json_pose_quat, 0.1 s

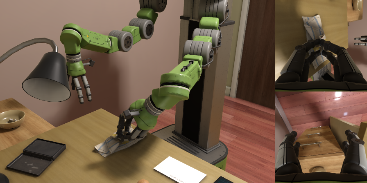R 636 -38 765, 0 0 -100, 0 100 0, 126, tips 18 -74 147, 18 74 147, -18 74 147, -18 -74 147. L 670 363 782, 26 -59 -76, -13 -80 58, 0, tips 18 2 146, 18 -8 148, -18 -4 147, -18 7 146. Camera 1121 1024 1284, -55 -73 -41, -79 61 0
{"right": {"position": [0.636, -0.038, 0.765], "rotation": [0.000, 0.000, -1.000, 0.000], "gripper": 0.126, "thumb": [0.018, -0.074, 0.147], "index": [0.018, 0.074, 0.147], "middle": [-0.018, 0.074, 0.147], "ring": [-0.018, -0.074, 0.147]}, "left": {"position": [0.670, 0.363, 0.782], "rotation": [0.313, 0.938, -0.019, 0.144], "gripper": 0.000, "thumb": [0.018, 0.002, 0.146], "index": [0.018, -0.008, 0.148], "middle": [-0.018, -0.004, 0.147], "ring": [-0.018, 0.007, 0.146]}}

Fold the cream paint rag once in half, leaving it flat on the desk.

{"left": {"position": [0.669, 0.367, 0.766], "rotation": [0.345, 0.925, -0.027, 0.158], "thumb": [0.018, -0.028, 0.124], "index": [0.018, 0.038, 0.110], "middle": [-0.018, 0.041, 0.109], "ring": [-0.018, -0.037, 0.112]}}
